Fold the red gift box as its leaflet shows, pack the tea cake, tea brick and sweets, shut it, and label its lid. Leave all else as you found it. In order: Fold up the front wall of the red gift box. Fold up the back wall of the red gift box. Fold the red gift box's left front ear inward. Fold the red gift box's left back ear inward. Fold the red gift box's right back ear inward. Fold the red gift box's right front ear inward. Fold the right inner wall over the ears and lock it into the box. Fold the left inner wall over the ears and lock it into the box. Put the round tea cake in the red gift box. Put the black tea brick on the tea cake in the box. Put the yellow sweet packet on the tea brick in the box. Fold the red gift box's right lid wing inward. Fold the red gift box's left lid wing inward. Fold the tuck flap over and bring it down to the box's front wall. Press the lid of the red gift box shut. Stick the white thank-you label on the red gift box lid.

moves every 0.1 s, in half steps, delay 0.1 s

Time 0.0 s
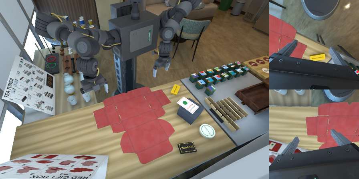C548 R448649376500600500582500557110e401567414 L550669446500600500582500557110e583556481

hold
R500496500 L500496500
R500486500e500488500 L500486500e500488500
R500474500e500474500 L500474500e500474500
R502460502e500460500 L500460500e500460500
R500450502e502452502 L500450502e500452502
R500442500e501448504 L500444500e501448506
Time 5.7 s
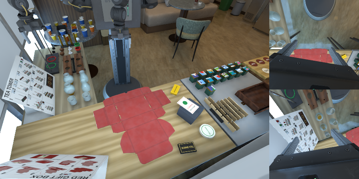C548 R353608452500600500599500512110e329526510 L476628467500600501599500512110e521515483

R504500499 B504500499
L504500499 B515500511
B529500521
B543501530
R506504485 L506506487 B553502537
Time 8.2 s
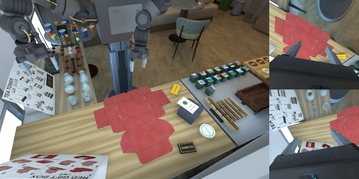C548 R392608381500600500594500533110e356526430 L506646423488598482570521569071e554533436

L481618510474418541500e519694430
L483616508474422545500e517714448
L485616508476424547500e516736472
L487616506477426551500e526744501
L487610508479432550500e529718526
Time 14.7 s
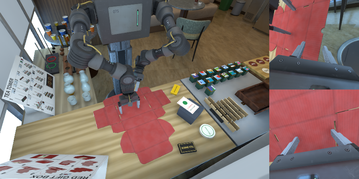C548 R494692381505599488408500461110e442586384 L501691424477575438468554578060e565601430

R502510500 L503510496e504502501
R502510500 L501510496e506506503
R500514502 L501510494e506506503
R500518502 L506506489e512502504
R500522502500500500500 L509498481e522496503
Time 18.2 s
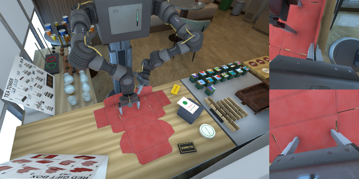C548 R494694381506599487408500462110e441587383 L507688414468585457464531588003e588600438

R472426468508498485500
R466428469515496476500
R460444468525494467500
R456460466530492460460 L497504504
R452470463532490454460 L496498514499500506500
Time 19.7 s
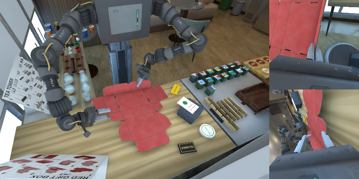C548 R463667357579535550468594485050e401604387 L505683428455576453459529586003e602611452

L496486530494500511500
R503502504504500497500 L497490524495500509500
hold
hold
R502502498500500500500 L498500498
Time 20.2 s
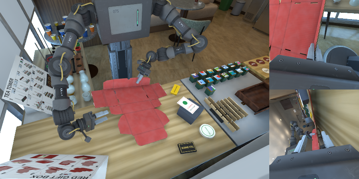C548 R463669358581523554478597492050e406611388 L505680433450571451458530586003e606617460

hold
R511504510
R540514530
R568522547
R580524553
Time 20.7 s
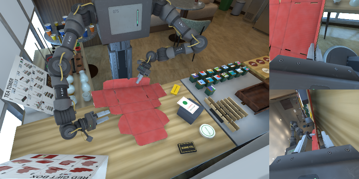C548 R468671361581523554478597492050e405611388 L505680433450571451457529586003e606617459

R574522550
R563520543
R548516533500500502460
R526508518500500502460
R507502505500500500460
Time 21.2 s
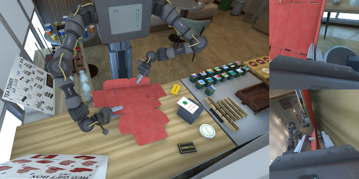C548 R484676371580524555477597492049e406613389 L505681433450571451457529586003e606617459

R498500498500500500460
R500500500500500500472
hold
hold
hold
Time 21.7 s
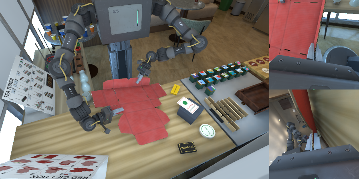C548 R484676371580524554477597492003e406613389 L505681433450571451457529586003e606617460

R500500500496498497500
R502500498487496492500 L498500498502498498500
R504500497476492485500 L499502496503498496500
R506500497462488479500 L499506494503498494500
R506502497453486474500 L499508494503498494500
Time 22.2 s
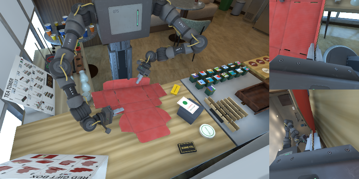C548 R485676371580525555486596477003e407613389 L505681432453573451457529586003e604615456

R506502499447484471500 L499508492503496494500
R504502501444484466500 L499510492503496492500e471476462
R502504502442484466500 L499510492503496492500
R499508504442486466500 L499510490503496492500
R499510508442486466500 L499510492503496492500
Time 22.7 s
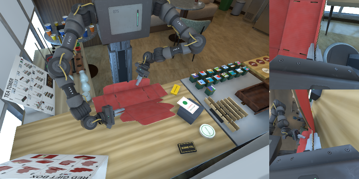C548 R486677371581528552516575436003e404612389 L505684431459578453457529585003e596609447

R499512510442488464500 L499510492503496490500
R497514510444488466500 L499510490503496490500
R497516510448490467500 L499510490503496490500
R497520510452490469500 L499510490501496490500
R496522512454492470500 L501510490501496490500
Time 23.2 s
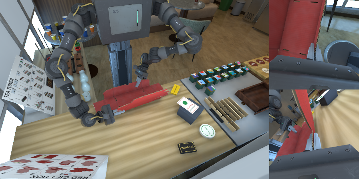C548 R485680372585525546538531413003e400614391 L504687429467583455457529585003e587604439

R497520510459494474500 L499508490501496492500
R497518510466496479500 L499506492501496494500
R497512508476496487500
R499506508485498494500
R499502506
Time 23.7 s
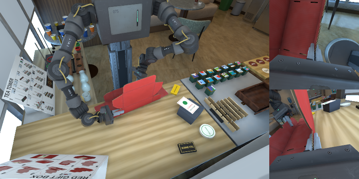C548 R484683374588522542543500410003e399618393 L504688428471585456457530585003e581602436

hold
L503502496500498498500
hold
hold
R503506504499500506500 L502498498498498500529
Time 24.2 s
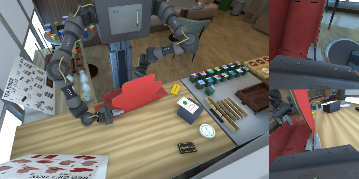C548 R484683374588521542543499410003e398618393 L504688428471585456457529585003e581602435

R505508505497500508500 L504494501
R503508504 L509478509
L512462520
R500504500499500506500 L505442527503502504500
L498434532506506513500e528450502
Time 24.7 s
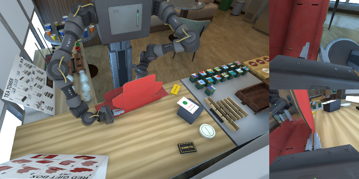C548 R484683374588523542543500410003e399618393 L506681431470584456456529585032e581596434

L509448540510508528500e607496559
L524470546511508540500
L540486550510506546483
L552502551510506550500
L554522548506506545500
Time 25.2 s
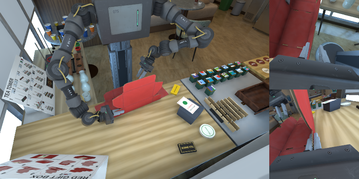C548 R485683374588523542543501410003e399617393 L512674442443574466456507589032e615606463

L555548540502504533500
R498504500 L551556523497502520515
L540540491
L525516463499498504537
L512502455e497484475
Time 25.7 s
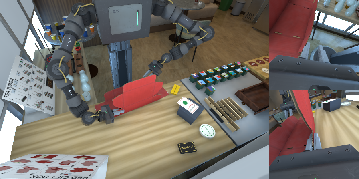C548 R484683375588524542543500410003e399617393 L523683444430564467457500590043e626613487

L501500460500500500527
L489500460498500502500
L478500455495500507500
L466500449492500517500
L454500448489500525490
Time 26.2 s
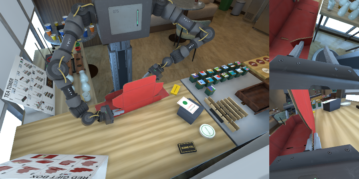C548 R484684374588524542543500410003e399617393 L519683433427559465457500590070e622614480

L442500452486500530500
L442500466486500528473
L460500485
L480500497495498505469
L492498503
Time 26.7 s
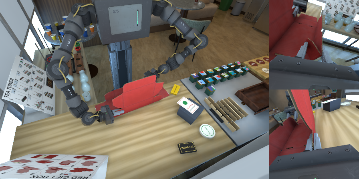C548 R484684374588524542543500410003e399617393 L508683426418542461457500590030e616624478

L497500504500500500480
L499500504
hold
hold
hold
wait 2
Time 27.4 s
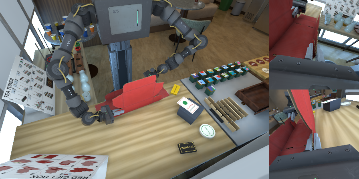C548 R484684374588524542543500410003e399617393 L508683427418542460456500590010e616625479

hold
L536500521508500485530
L570500535516498472534e543436510
L598500521516492470500e550424517
L605500488513484478491
L607500456510476485500
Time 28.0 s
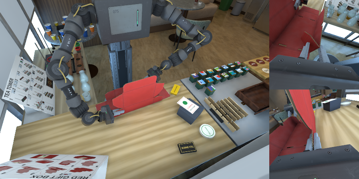C548 R484684375588524542543500410003e399617393 L522683431428557462453500588044e624613482

L603500435505470493500
L602500427503468494500
L602500427503470496500
L593498420503476496500
L576500415502482498500e497480477
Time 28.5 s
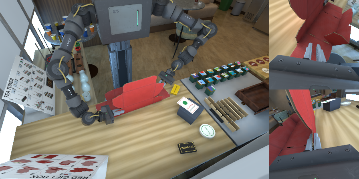C548 R484684374588524542543500410003e399617393 L547683415442563448433499574015e628607486

L544498415500490498500
L510500425
L470500440
L447500461500500500518
L448500499
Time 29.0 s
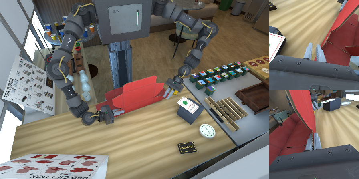C548 R484684374588524542543500410003e399617393 L551683396446564446429499570015e623606475

L466500528500502500537
L481500538500504500500
L484498528498506500529
L472498514496516503500
L455500502492526511500
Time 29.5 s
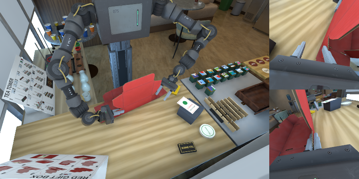C548 R484684375587524543544500410003e399617393 L544683401444564447431500572069e623608476

L436500494483536524500
L421500486475540539491
L411500472467534550500
L411504458467520554474
L427514456477504537500
